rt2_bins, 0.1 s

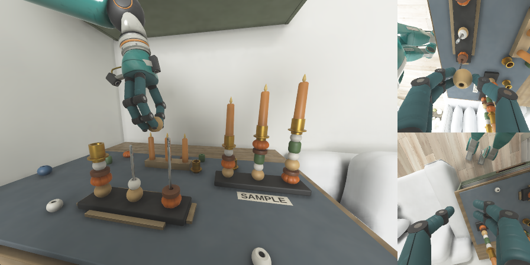R 391 -70 295, 1 -1 -100, -36 93 -1, 34, tips 0 -26 146, 12 25 147, -12 25 147. L 304 346 216, 7 -26 -96, 83 55 -9, 27, tips 0 22 145, 12 -22 147, -12 -22 147. Base. Head 46 11. Camera 171 67 249, 68 70 -19, 72 -70 0

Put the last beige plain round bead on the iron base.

0 128 128 128 128 128 128 186 128 128 128 128 128 128 128 128 128 130 118 131 128 129 117 229 128 129 128 128 127 128 128 128 128 128 128 128 128 128
